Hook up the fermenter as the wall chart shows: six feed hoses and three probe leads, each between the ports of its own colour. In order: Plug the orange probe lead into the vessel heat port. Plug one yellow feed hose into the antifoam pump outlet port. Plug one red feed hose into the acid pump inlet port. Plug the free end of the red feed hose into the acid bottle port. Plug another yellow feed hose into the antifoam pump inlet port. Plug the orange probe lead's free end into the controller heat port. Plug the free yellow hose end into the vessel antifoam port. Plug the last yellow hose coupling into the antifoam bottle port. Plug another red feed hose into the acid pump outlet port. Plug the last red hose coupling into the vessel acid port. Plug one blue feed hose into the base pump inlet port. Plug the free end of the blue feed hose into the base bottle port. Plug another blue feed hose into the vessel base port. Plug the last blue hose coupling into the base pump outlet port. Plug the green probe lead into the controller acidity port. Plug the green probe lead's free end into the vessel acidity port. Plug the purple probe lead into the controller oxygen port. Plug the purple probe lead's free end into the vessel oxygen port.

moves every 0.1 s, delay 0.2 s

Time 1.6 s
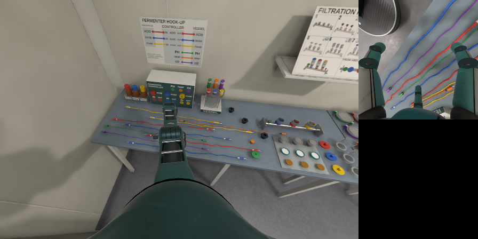C552 R486693357500600500499500600148t500416653i573542653m427542653e492610314

hold
R500497500e500497500
R500492500e500492500
R500487500e500487500
R500488500e500487500
R500493499e500493500
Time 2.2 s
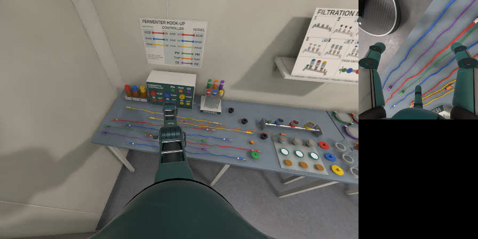C552 R486693357500600500499500600148t500416653i573542653m427542653e492611314

Re500498500
hold
hold
R500498502500505500500t500502500i498499500m502499500
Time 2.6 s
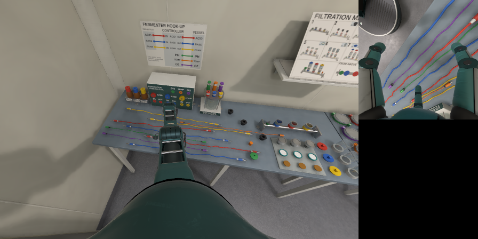C552 R486693357500600500499500600148t500416653i573542653m427542653e492610314

R501496504500510499500t500508500i493496500m507496500
R503493505500514499500t500512500i490494500m510494500
R504492506500517499500t500511500i491495500m509495500
R505492506499518499500t500508500i491495500m509495500
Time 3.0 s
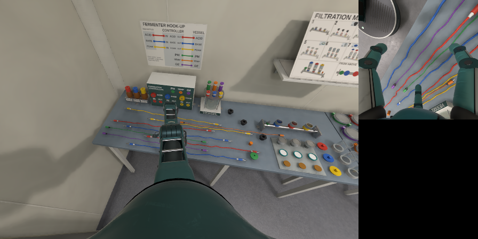C552 R486692358501600500507500600145t500419653i570540653m430540653e492608315

R506491506499518499500t500505500i491495500m509495500
R507491505499518499500t500505500i491495500m509495500
R509492505499518500500t500506500i491495500m509495500
R510493504499519500500t500507500i491495500m509495500
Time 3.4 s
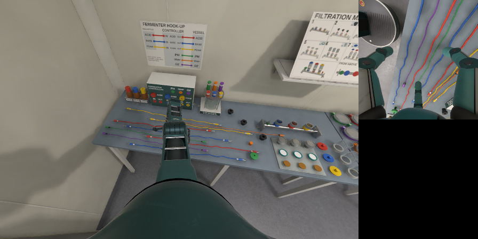C552 R488688361503600498536501593115t500432653i556532653m444532653e495606317

R510495503499519499500t500508500i490494500m510494500
R511496502500518499500t500508500i490494500m510494500
R513497501500518500500t500508500i490494500m510494500
R513498500499518500500t500508500i490494500m510494500
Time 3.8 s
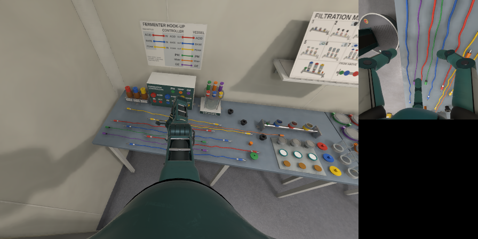C552 R493685363503600496561501579092t500441653i545526653m455526653e500608316

R514499499500518499500t500508500i489494500m511494500
R515500496500518499500t500510500i489494500m511494500
R515500494500518500500t500512500i489494500m511494500
R515500493500518500500t500512500i489494500m511494500
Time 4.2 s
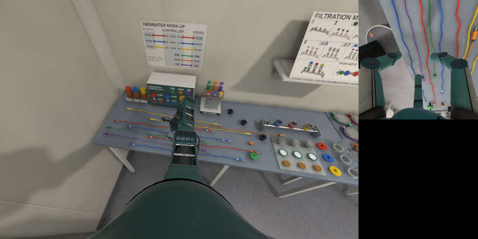C552 R499684362503600495581501559066t500451653i533519653m467519653e505614312

R515501491500519499500t500513499i495497499m505497499
R516501489501519499500t500513499i496497499m504497499
R516500487501518500500t500504499
R515500486501518500500t500507497i486492494m514492494
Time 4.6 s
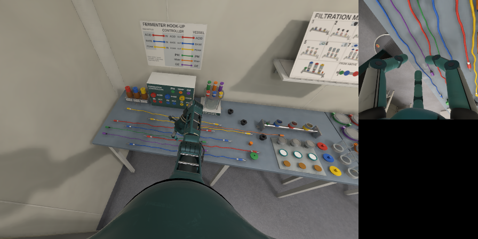C552 R505684359502600494594500534040t500467653i522513653m478513653e509622304

R515500485501518499500t500501500i499499500m501499500
R515500485501518499500t500502501
R514499485501518500500t500501502
R515499484501518500500t500503501
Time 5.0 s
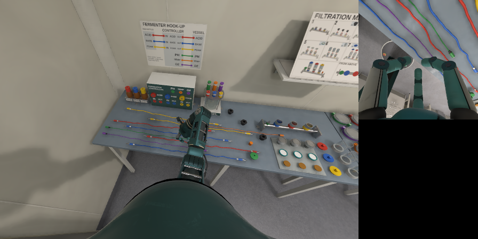C552 R512684353501600496600499510023t500474651i514508650m486508650e512630294

R515499484501518499500t500510496i487492494m513492494
R514500485500518499500t500502500i501500501m499500501
R514500486500519500500
R514501486501519500500i507504503m493504503
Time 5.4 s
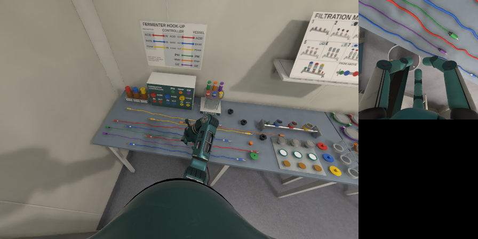C552 R518684346500600497598499482025t500478652i517510651m483510651e513637283

R514502486501518499500
R514504486501518499500
R513505485501517500500
R511505486501515500500
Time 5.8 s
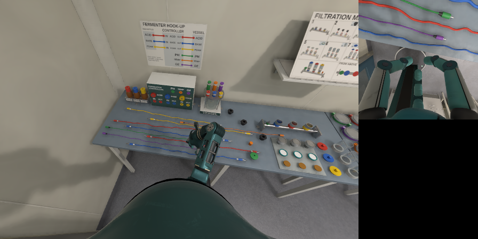C552 R524684340500600498589499455029t500477652i520511653m480511653e513641274

R508504489501512499500
R504502494
hold
R500500501500500500500
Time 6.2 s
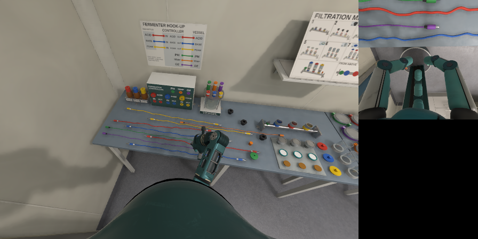C552 R529686334500600500576500435030t500477652i520512653m480512653e512644267

hold
B500500501
B500500510
B500500526
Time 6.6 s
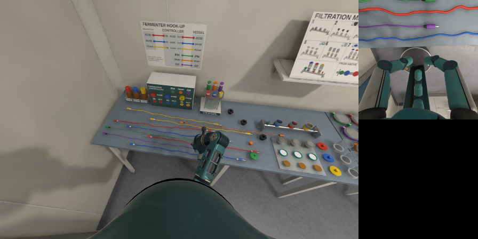C552 R529686334500600500575500434030t500477652i520512653m480512653e512644266

R499500500 B500500544
B500500556
R498500500 B500500561
B500500559
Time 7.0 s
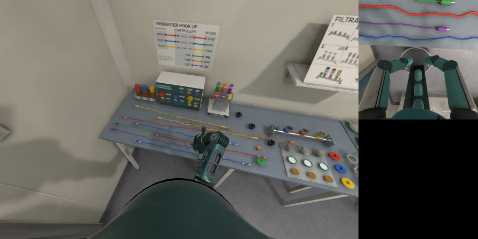C552 R529686334500600500576500434030t500477652i520512653m480512653e512644266

B500500550
B500500535
R501500500 B500500517
B504500504
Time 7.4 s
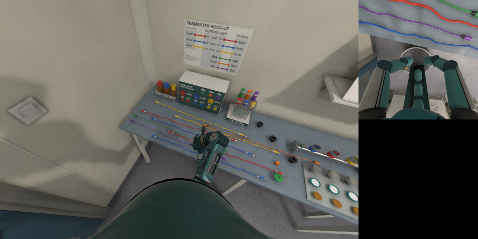C552 R529686334500600500576500434030t500477652i520512653m480512653e512644266

R502500500 B513500499
B524500499
B534500499
B544500500
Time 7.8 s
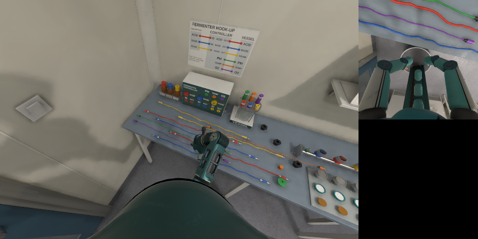C552 R529686335500600500576500434030t500477652i520512653m480512653e511644267

B552500500
B559500500
R500500501 B563500500
B565500500
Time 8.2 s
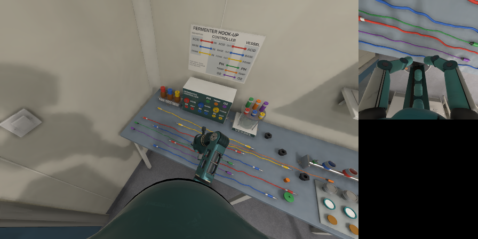C552 R529686334500600500576500434030t500477652i520512653m480512653e512644266

B565500500
B563500500
B559500500
B553500500
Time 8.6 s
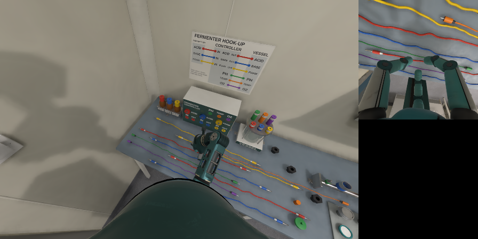C552 R529686334500600500576500434030t500477652i520512653m480512653e512644266

B545500500
B536500500
B526500500
B515500500
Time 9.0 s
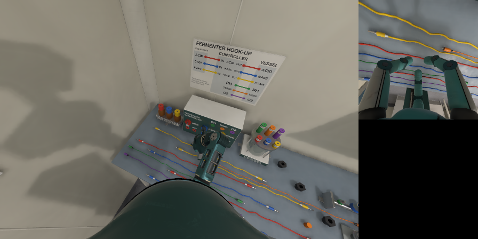C552 R529687333500600500576500434030t500477652i520512653m480512653e512644263

B505500497
B500500486
B499500468
B500500452
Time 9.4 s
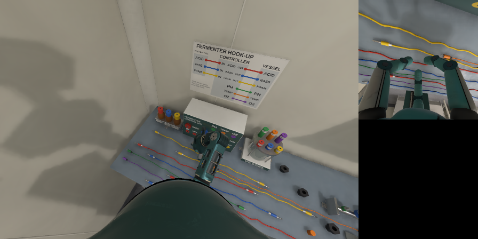C552 R529687334500600500576500434030t500477652i520512653m480512653e512644265

R502501501500501500500 B500500442
B500500440
B500500444
B500500456
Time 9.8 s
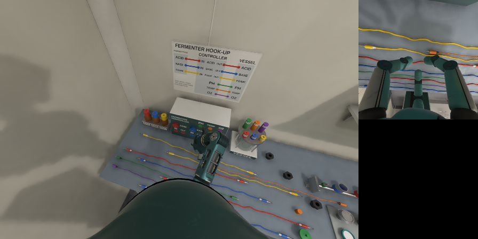C552 R530686334500600500575500434030t500477652i520512653m480512653e511644266

B500500473
B500500490
R498500501
R498500501
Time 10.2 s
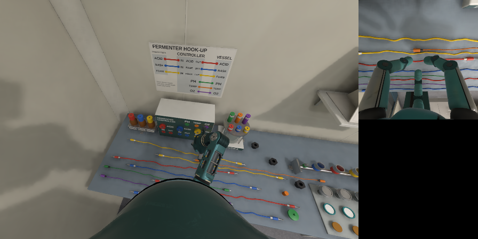C552 R530686334500600500575500434030t500477652i520512653m480512653e511644267

hold
hold
hold
R501513500500501500500
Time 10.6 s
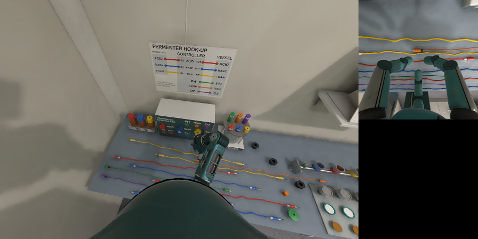C552 R529686334500600500575500434030t500477652i520512653m480512653e512644266

R501526501
R501531501500502500500
R501529501
R501517500
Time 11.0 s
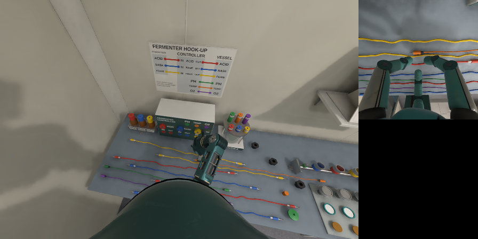C552 R530694334500600500574500433030t500477652i520512653m480512653e511644265

R500505500
hold
hold
R500509503t500503500i497498500m503498500
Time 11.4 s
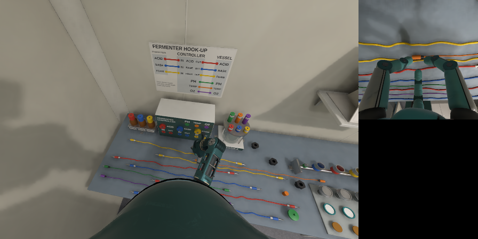C552 R530700334500600500573500432030t500477652i520512653m480512653e511644265

R501518506t500502499i497499499m503499499
R501520505500499500500t500505498i493496497m507496497
R500517503t500501500i499500500m501500500
R500513501t500502500i497498499m503498499
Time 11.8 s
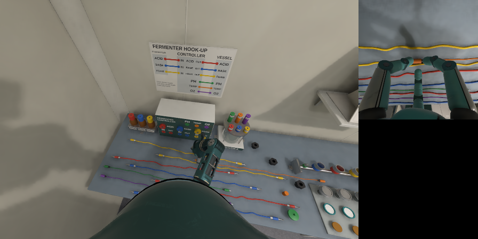C552 R530705336500600500574500432025t500479652i518510652m482510652e511644266

R500509500t500503499i496497498m504497498
R500506501t500499501i501501501m499501501
R500506502t500499501i500500501m498501502
R500506501i503501501m494503503
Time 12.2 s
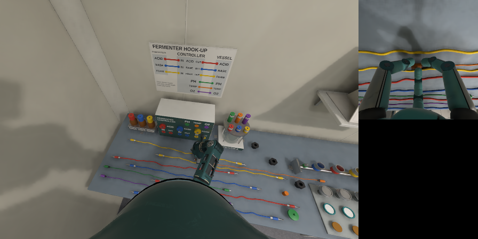C552 R530710337500600500574500433016t500482651i514508651m487507650e512643267

R500508499t500497500i504502500m492505504
R500509499t500496500i505503501m489507505
R499511498m487508507
Rm484509508
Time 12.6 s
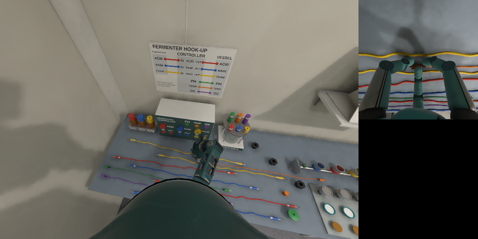C552 R530711338500600500574500433015t500480652i516509652m492505646e512643268

Rt500503500i498499500m488507509
Rt500505500i496497500m491505508
Rt500505500m492505508
Rt500505500i496497500
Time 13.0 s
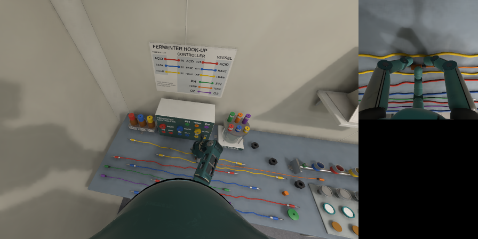C552 R531711338500600501574500433019t500477652i519511653m493504644e513643269

Rt500505500i495497500m491505509
Rt500505500
Rt500505500i495497500m491505509
Rt500505500i495497500m491505509
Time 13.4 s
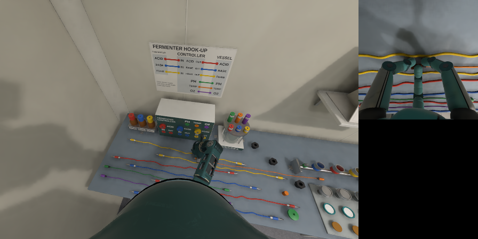C552 R531712338500600501574500433007t500484652i514508653m497502644e513643269

Rt500505500i495497500m491505509
Rt500501499i494496499m492505508
Ri498499499m492504508
Ri498499498m493504508
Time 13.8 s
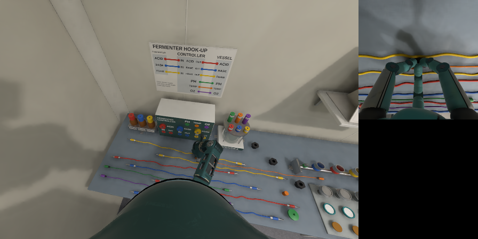C552 R531712338500600501574500433001t500487654i511506654m500500645e513643269

Rm493504507
Rm493504507
Ri496498498m491505506
Rt500505498i493496497m501500499
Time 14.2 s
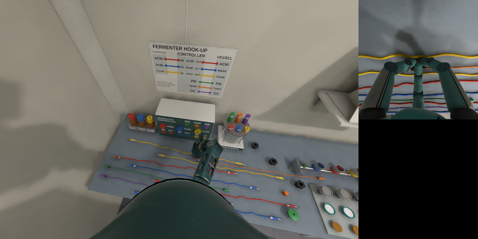C552 R531712338501600501574500433002t500486653i511506653m498501649e512643269

Rt500506498i491495496m504498497
Rt500505498
hold
hold
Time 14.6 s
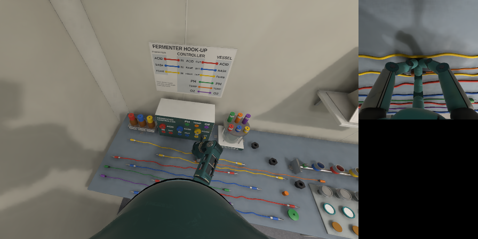C552 R530712338501600501574500433000t500490652i508505652m495503651e512643268

R499499498
R499492497t500500501i499500501m499500502
R500482499t500503501i497498500m501499501
R500477500i496498500m502499501
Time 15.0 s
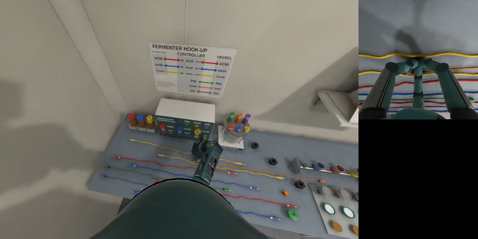C552 R530712337500600500574500433000t500490652i508504652m495503651e512643268

R500484500t500505500
Rt500504498i494497497m506497497
Rt500508496i490494494m510494494
hold
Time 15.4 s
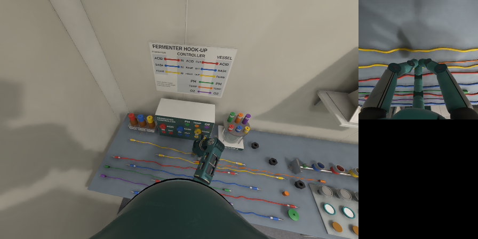C552 R530704337500600500574500433000t500491654i508504654m494504654e512643267

Rt500505498i493496497m507496497
Rt500504498i494497497m505497497
Rt500497499i501501498m498501498
Rt500489499i510506499m489506499
Rt500485499i513508499m486508499
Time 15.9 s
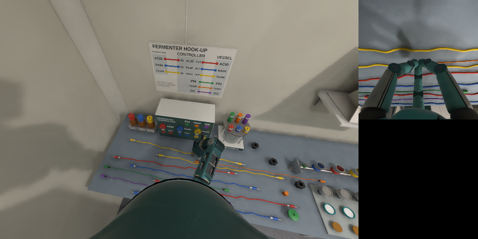C552 R530705337500600500574500433000t500492653i507504654m494503654e512643267

Rt500488500
hold
hold
hold
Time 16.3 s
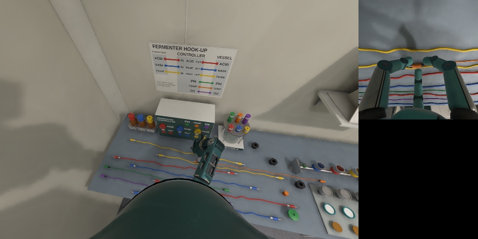C552 R530705337500600500574500433028t500477652i519511652m481511652e512643267

R500497498
R499488494
R499485492
R499491495
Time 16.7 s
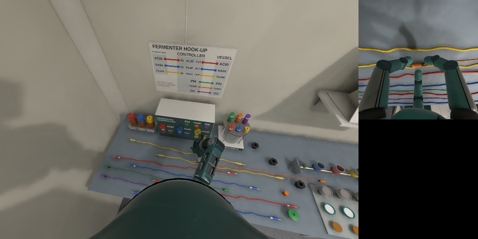C552 R530703336500600500574500433031t500476652i520512652m480512652e512644267

hold
hold
hold
hold
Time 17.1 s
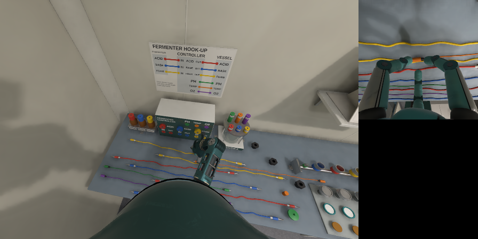C552 R530700335500600500574500433031t500476652i520512652m480512652e511644265

R500509498500498500500
R500518496500496500500
R500521495500496500500
R500520496500497500500
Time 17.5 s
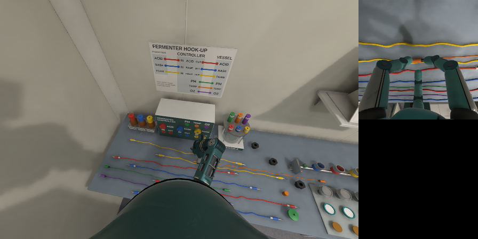C552 R530701334500600500575500434031t500476652i520512652m480512652e511644265

R500517498
R500513499
R500510500
R500508500
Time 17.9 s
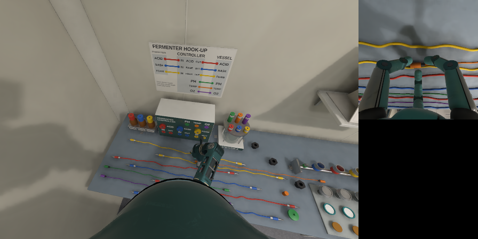C552 R530711333500600500578500437031t500476652i520512652m480512652e511644265

hold
Rt500504500i496498500m503499501
R500505500
Rt500504500m500500501
